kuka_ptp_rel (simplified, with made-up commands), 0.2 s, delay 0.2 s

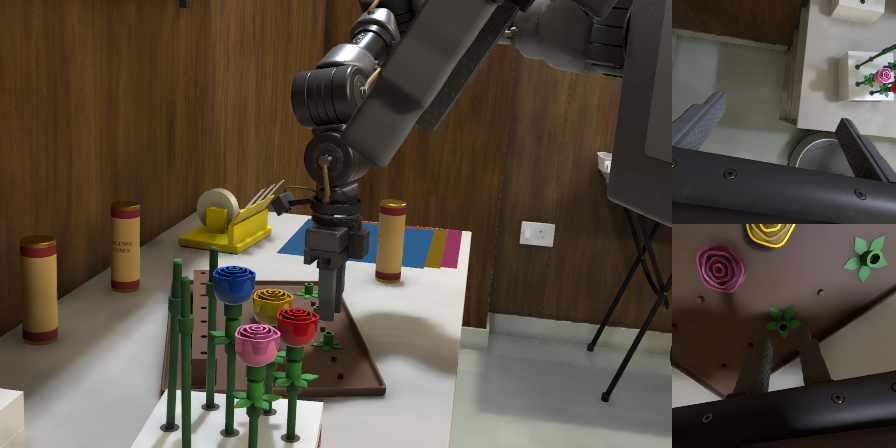R joints 95 61 -123 120 -64 -11 -6, 387 -406 59, 0 0 -100, -48 -88 0, 26. L joints -30 128 49 122 -56 15 134, 509 312 409, 45 -22 -87, -45 -89 0, 110. Torso joints 783. Base. Camera 617 683 451, -20 -95 -24, -98 19 6

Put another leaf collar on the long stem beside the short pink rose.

R: PTP_REL {A1 -1.82, A2 -0.49, A3 -0.08, A4 -1.08, A5 1.44, A6 -1.00, A7 -0.77}
L: PTP_REL {A1 0.15, A2 -0.18, A3 -0.02, A4 0.16, A5 -0.07, A6 0.00, A7 -0.01}
